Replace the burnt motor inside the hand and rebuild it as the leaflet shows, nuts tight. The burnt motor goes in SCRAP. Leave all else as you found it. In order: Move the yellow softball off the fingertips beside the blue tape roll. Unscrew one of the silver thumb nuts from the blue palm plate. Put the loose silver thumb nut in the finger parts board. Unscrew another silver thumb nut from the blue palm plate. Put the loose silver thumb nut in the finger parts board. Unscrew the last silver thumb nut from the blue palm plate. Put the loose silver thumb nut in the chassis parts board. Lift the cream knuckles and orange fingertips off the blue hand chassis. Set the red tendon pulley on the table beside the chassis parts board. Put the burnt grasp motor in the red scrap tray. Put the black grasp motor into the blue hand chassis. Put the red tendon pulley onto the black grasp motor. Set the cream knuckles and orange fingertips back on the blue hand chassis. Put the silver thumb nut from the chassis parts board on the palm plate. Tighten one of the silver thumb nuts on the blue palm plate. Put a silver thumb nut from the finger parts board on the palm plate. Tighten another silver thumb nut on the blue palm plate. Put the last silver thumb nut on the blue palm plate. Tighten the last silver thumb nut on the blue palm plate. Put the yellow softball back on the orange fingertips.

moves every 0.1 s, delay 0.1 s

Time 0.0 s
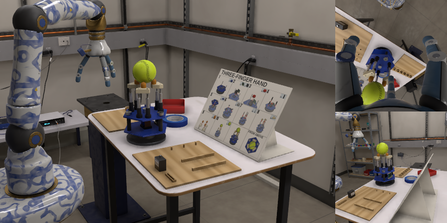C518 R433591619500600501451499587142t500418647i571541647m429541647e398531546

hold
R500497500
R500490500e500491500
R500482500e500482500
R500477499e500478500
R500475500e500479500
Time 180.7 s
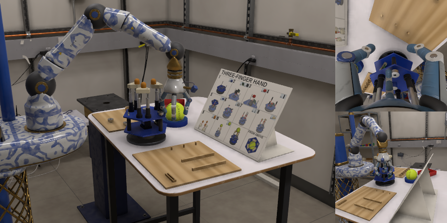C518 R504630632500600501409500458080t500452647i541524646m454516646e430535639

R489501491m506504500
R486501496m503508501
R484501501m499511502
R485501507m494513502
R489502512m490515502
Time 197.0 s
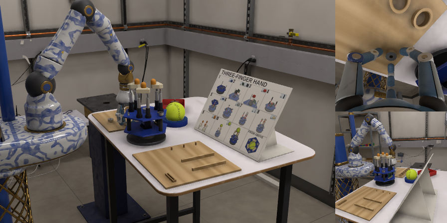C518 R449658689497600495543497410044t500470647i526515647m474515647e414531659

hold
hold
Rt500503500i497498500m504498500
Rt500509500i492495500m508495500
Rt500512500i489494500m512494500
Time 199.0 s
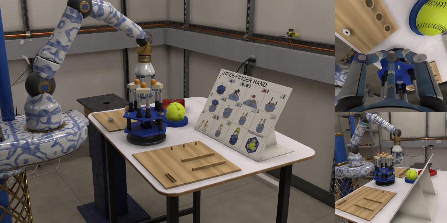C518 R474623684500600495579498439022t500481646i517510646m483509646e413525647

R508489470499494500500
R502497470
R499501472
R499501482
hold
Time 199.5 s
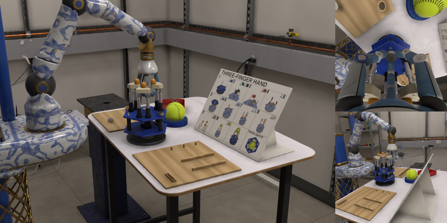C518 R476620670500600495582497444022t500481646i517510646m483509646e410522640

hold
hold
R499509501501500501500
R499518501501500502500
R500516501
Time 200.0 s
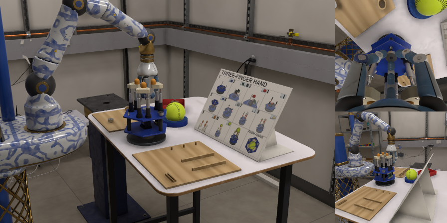C518 R475624670498600495583499444022t500481646i517510646m483509646e412523641

R500511500
R499507500
R499506500
R500506500
R500505500
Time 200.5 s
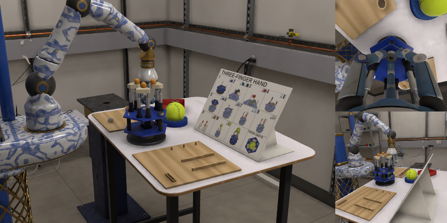C518 R475629670498600495582499443022t500481646i517510646m483509646e414525642

R500503500
hold
Rt500508496i492494496
hold
Rt500506497i494495497m508495496
Rt500502499i498498499m503498499
Rt500499500i500501500m499500500
R500500500t500499500i501501500m499501500
Rt500498500i502501500m499501500
Rt500498500i502501500m498501500
Rt500494500i505503500m495503500
Rt500489500i510505500m490506499
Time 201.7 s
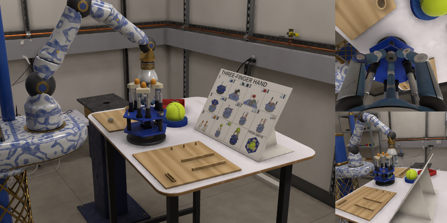C518 R475630670498600495582499443028t500478646i519511646m480511647e415525642

Rt500485501i514508501m487508500
Rt500483500i516509500m485509500
Rt500484500i515509500m486509500
Ri510506500m490506500
Ri505503500
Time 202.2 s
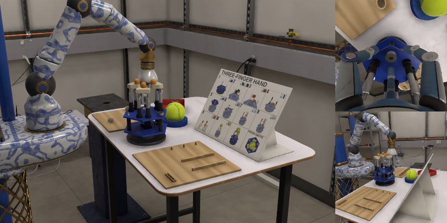C518 R475630670498600495582499443072t500455646i538522647m462522647e415525642

hold
R500500502
R501501511503500499500
R501502519505500498500
R494501519
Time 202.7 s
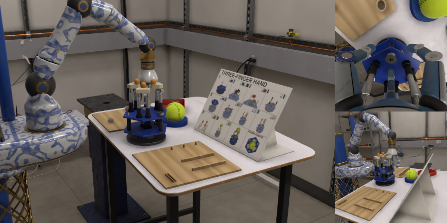C518 R476630673499600498582499443079t500452646i541524647m459524647e415525643

R489500516
R491499516
R496500517
R502500516m504499500
R507500514m507499500
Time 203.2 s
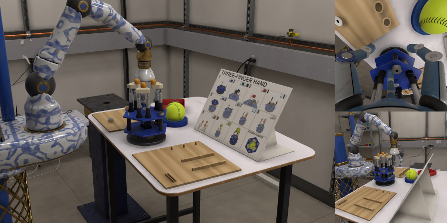C518 R472631683500600499582500443083t500452646i541524647m452524647e414526646

R512500510m509500500
R514500505m509501500
R515501499m507503500
R514501493m503506500
R510501488m500508500
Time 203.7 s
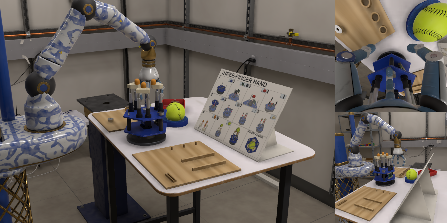C518 R478630686500600499582500443075t500452646i541524647m463516646e418529648

R505501485m498511500
R500501484m494510501
R495501485m491508501
R491501489m490507501
R488500494m493503500
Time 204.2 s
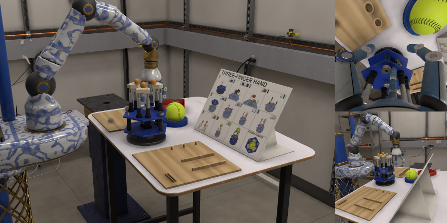C518 R479631679500600500583500444079t500452646i541524647m463530646e417527645

R488500499m495500500
R489500504m497497501
R491500510m499495501
R494500513m502492501
R500500514m507490500
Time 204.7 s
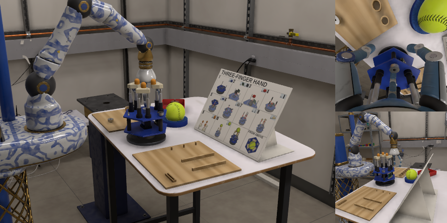C518 R473631681500600499582500443088t500452646i541524647m450534647e414526645

R505500515m510487500e508505503
R510500512m515489500
R514500507m517491499
R515500501m516499499
R514500495m510503500
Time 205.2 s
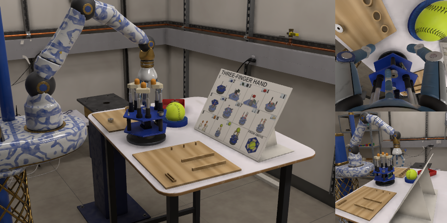C518 R476631686500600499582500443077t500452646i541524647m459515646e418529647

R509500489m504506501
R505501487m499506501
R500501486m494507501
R495501486m490507502
R490500489m487506502
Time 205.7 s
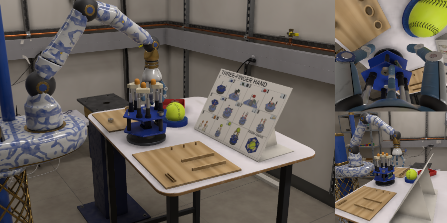C518 R480631681500600499583500444071t500452646i541524647m472522645e418528645

R487500494m486505501
R486500499m488501500
R486500505m491497500
R490500511m496495500
R495500514m500493500
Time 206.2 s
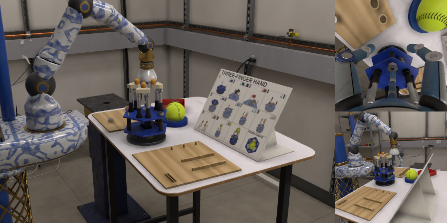C518 R474631680500600500583500444086t500452646i541524647m453532646e415525644

R500500514m504490500
R504500514m509490501
R509500512m513492501
R513500507m514493500
R514500501m514497500
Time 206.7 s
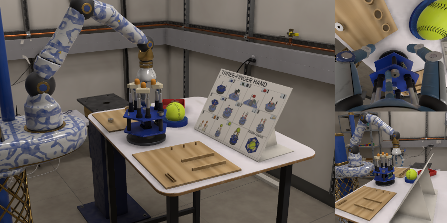C518 R475631686500600499582500443082t500452646i541524647m450517646e417528647

R514500495m510502500
R511500490m506506501
R507501486m501510501
R501502485m496512502
R495502485m491514502
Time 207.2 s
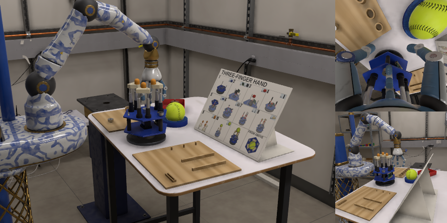C518 R480630683500600499582500443069t500452646i541524647m471515645e419528646

R491502487m486513502
R487501491m482511502
R486500499m483503501
R487499505m487498500
R491500510m494495500
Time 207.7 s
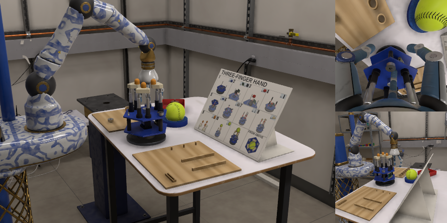C518 R475631679500600500583500444085t500452646i541524647m455534647e415525644

R494500511m500496500
R497500508m504494500
Rm508493500
Rm511492500
Rm512493500
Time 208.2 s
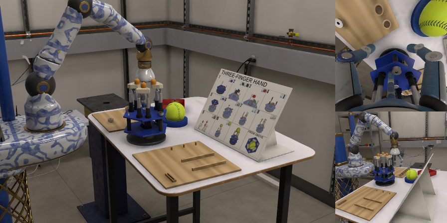C518 R472631682500600499582500443086t500452646i541524647m449527646e414526645

R502500501m511496500
R504500505m511497500
R506499510m510498500
R510499510m509500500
R513500506m507502500
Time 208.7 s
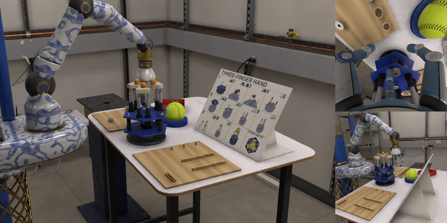C518 R474631685500600499582500443077t500452646i541524647m459518646e416527647

R514501499501500500500m504504500
R513500494m501506500
R509500490m498507501
R505501488m496506501
R500501487m493505501
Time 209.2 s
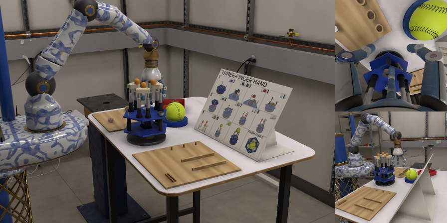C518 R480631683500600500582500443074t500452646i541524647m467523646e419529646

R495500487m492504501
R491499490m492503500
R488499494m491499500
R486500500
R487500506m496494500
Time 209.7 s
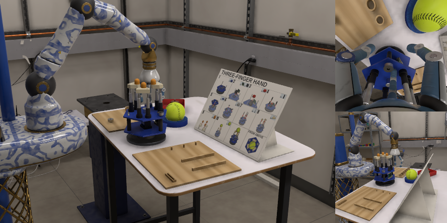C518 R476631678500600500582500443083t500452646i541524647m457531647e416526644

R490500511m500494500
R494499514m503492500
R500499515m507493500
R506500514m510494500
R511500511m510496500
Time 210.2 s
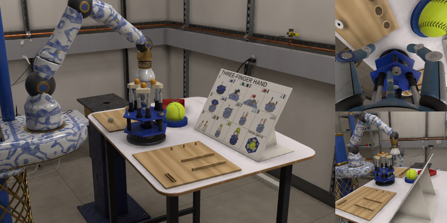C518 R473631684500600500582500443083t500452646i541524647m452522646e416527646

R514500506m508498500
R515501500m507503500
R514501494m504506501
R510500490m501509501
R505500487m498508501
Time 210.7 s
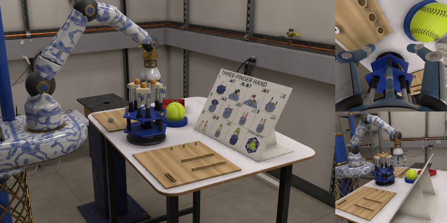C518 R480631685500600500582500443074t500452646i541524647m465518646e420529647

R500500486m495506501
R495500487m493504500
R490500490m493503500
R487500494
R485500501m494497500
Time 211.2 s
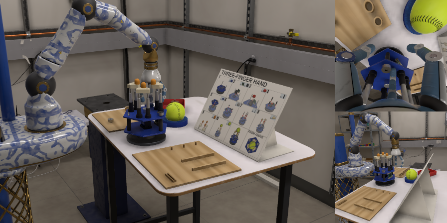C518 R478631679500600500582500443080t500452646i541524647m462531646e417526644

R486499506m495494500
R489499511m498491500
R493500514m504491500
R500500516m507490500
R506500515m510492500
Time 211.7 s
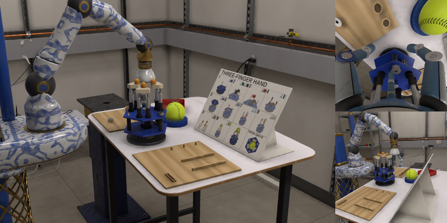C518 R472631683500600500582500443086t500452646i541524647m448527646e415526646

R511500511m512494500
R514499506m511496500
R515500500m509500500
R515500495m505503501
R510500491m501506501
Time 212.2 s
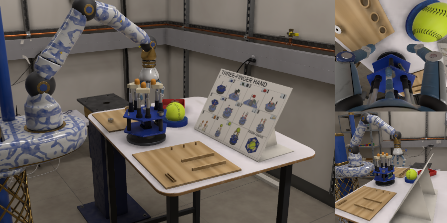C518 R478631686500600500582500443074t500452646i541524647m462514645e419529648

R506501487m499507501
R502501482m496510501
R498501479500499500500m492510501
R496500483498494499500m489508501
R495499490496488499500m494502500
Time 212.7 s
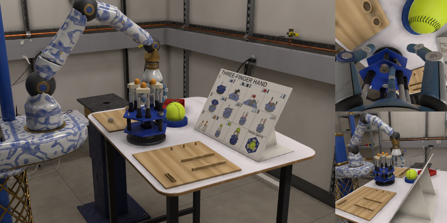C518 R480631677500600500583500444078t500452646i541524647m462525647e418527644

R494499493496485499500m497498500
R494499493496484499500m499497500
R494499493495485499500m500498500
R494500493495485500500
R494500492495485500500
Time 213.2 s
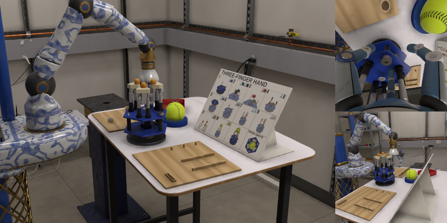C518 R477631673504600492595494471080t500452646i541524647m458525647e415525643

R495499492495486500500
R497499496497492500500
hold
hold
Rt500506500i495497500m505497500
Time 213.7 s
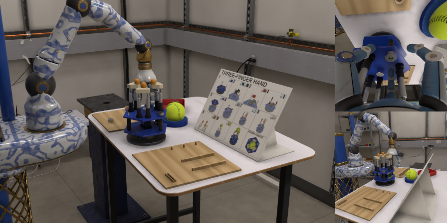C518 R475631670505599487599493487080t500452646i541524647m458524647e414525643

Rt500511500i490494500m510494500
Rt500512500i490494500m510494500
Rt500512500i490494500m511494500
Rt500512500i489494500m511494500
Rt500512500i489494500m511494500
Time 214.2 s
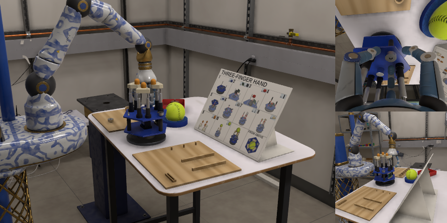C518 R475631670505599487599493487049t500469647i528516647m471517647e414525643

Rt500512500i489494500m511494500
Rt500512500i489494500m511493500
Rt500503499i496497498m505497498
Rt500508496i489494494m511493494
Rt500515492i482489489m519489488
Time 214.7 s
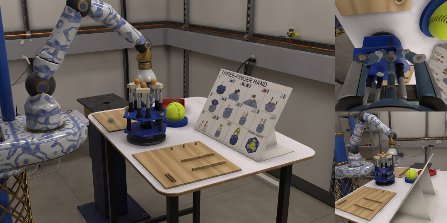C518 R475631670505599487599493486024t500480646i517510646m482510646e414525643

Rt500519490i478487486m523486485
R500499500500504500500i479488487
R500499500500511500500t500516492i483490490m520489488e503501499
R500499500500517500500t500512495i487492493m515491492
R500499500500519500500
